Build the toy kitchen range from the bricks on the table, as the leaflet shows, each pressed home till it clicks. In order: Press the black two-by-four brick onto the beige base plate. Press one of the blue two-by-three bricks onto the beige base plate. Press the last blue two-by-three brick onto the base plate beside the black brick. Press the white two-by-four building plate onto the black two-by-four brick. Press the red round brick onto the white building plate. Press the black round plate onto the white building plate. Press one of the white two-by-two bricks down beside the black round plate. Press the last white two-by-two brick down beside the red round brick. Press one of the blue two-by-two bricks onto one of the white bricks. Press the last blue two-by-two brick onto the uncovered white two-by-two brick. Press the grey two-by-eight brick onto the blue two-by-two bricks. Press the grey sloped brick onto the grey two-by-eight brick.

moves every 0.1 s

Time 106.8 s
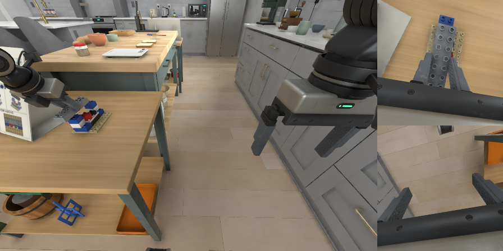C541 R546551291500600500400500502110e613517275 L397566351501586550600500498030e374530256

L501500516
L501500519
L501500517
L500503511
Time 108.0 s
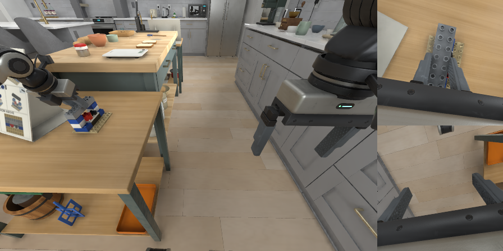C541 R546551291500600500400500502110e613517276 L397569360500586551600500499030e376531263

hold
L500513499
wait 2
L500516500
L500518500
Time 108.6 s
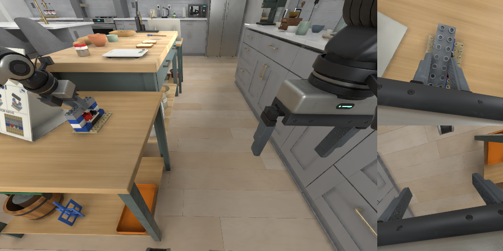C541 R546551291500600500400500502110e613517276 L397570360500585552600500499030e376532263

L500518499
hold
hold
L500510500
L500503500
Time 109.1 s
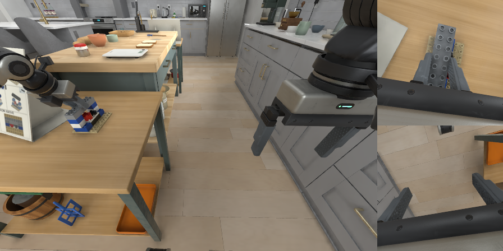C541 R546551291500600500400500502110e613517276 L397569360500585553600500499030e376532263

L500501500
L500500500497500500518
hold
hold
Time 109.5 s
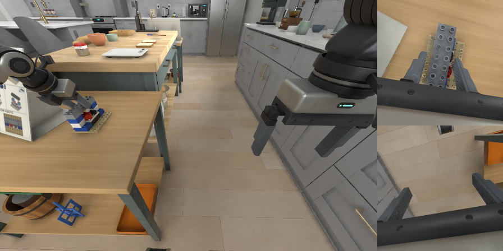C541 R546551291500600500400500502110e613517275 L397569360500586550600500499048e376531263

hold
L500497499
L500485498
L498473495499497499532
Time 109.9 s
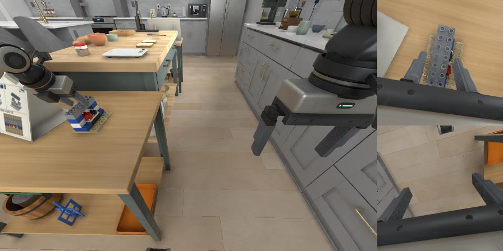C541 R546551291500600500400500502110e613517275 L397567359500587550600500499048e376531263

L489474478496489499500
L479484460493481499500
L473496449491476499500
L472505447490474498500
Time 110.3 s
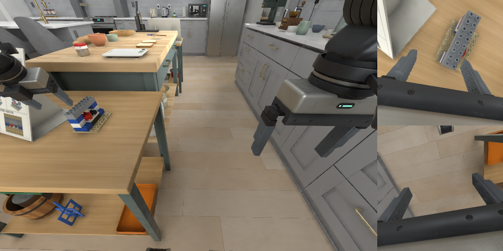C541 R546551291500600500400500502110e613517276 L389560342489591539596500528080e374529256

L469510448490473497500
L465511450490473496500
L459512456490472494500
L454512462491472493500
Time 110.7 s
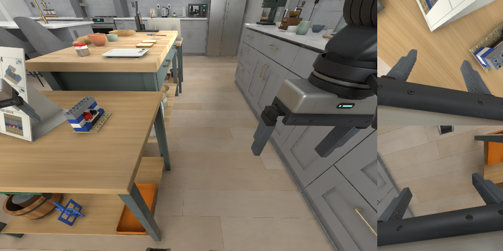C541 R546551291500600500400500502110e613517276 L373564322484596521577499563080e371530243

L449511471492472493500
L445511478493472492500
L443511485494473492500
L442510490495475492500
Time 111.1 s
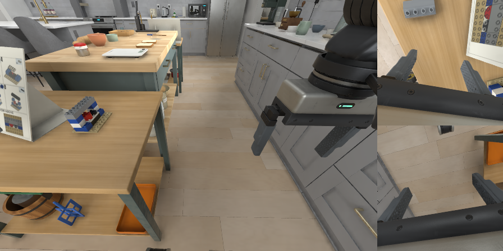C541 R546551291500600500400500502110e613517276 L350569313491599506546499589080e370531241

L446510494496477493500
L450512495497479494500e506496529
L462515496498484495500e506496526
L475516497499490497500
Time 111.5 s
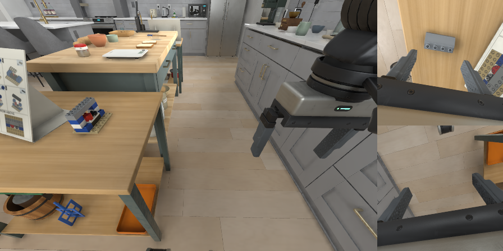C541 R546552291500600500400500502110e613517275 L331575311500600500520500598080e372530251

L487512499499495500500
L495505500
hold
hold
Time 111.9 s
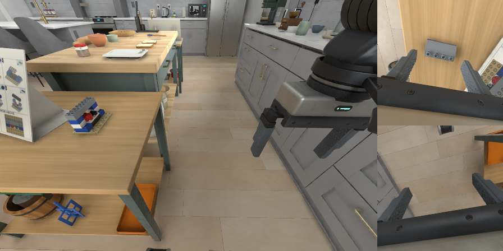C541 R546552291500600500400500502110e613517275 L329577311500600500517500598080e373531254

L500511501500500500500
L500521501
L500524501500499500500
L500520500
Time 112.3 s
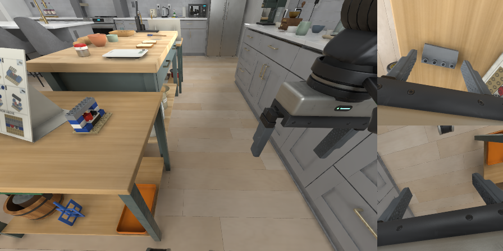C541 R546552291500600500400500502110e613517275 L329585311500600500517500599080e373532254

L500513500
L500506500501500500460
L500502500501500500460
L500500500500500500460
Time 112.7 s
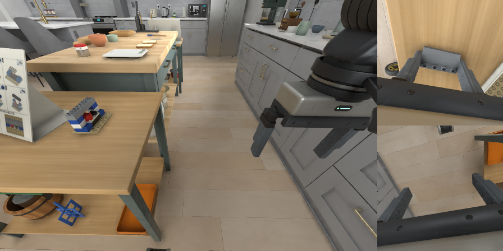C541 R546552291500600500400500502110e613517275 L329588311500600500516500599062e373533253

L500500501500500500490
L501497501500500500490
L503486500500497500490
L508474501500492500500
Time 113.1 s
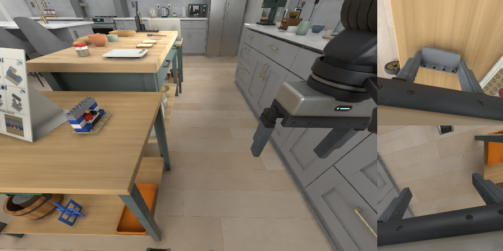C541 R546552291500600500400500502110e613517275 L330584311500600500513500599062e373533253

L520471502500481499500
L531475503500469499500
L537482503499462500500
L539488504499461500500
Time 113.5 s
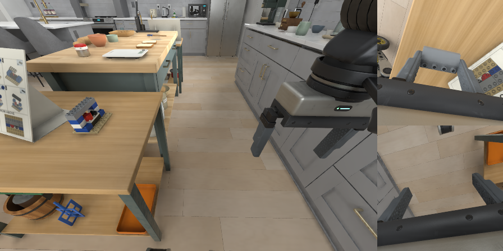C541 R546552291500600500400500502110e613517276 L343574313499600500468500595062e371531248

L539492504500461499500
L538493504500460499500
L538492506500460499500
L537492508500461499500
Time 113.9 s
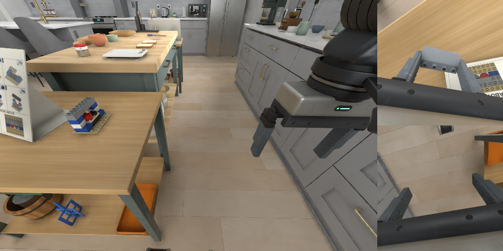C541 R546552291500600500400500502110e613517275 L359571315499600500422499562062e371531245

L535492511500461499500
L533493514500460499500
Re500500499 L531493516499460499500e504496517
L529492518500460500500
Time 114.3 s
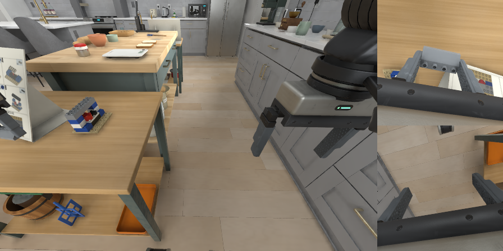C541 R546551291500600500400500502110e613517275 L371568320500600500401500516062e372530250

L526490522500460500500
L525492524500460500500
L523493527500461499500
L521492529500461500500
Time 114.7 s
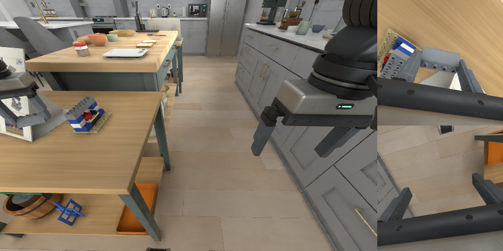C541 R546551291500600500400500502110e613517275 L382563330500600500409500459062e376528261

L519492532500461500500
L518492533501460500500e518491531
L518492534501460500500
L517492534500461500500
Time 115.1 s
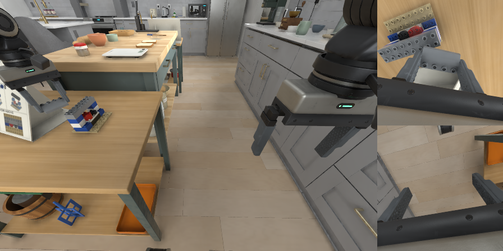C541 R546551291500600500400500502110e613517275 L391559346500600500453500412062e383525275

L517496534500462500500
L516500531500465501500
L512507523501474501500
L507512514501484500500
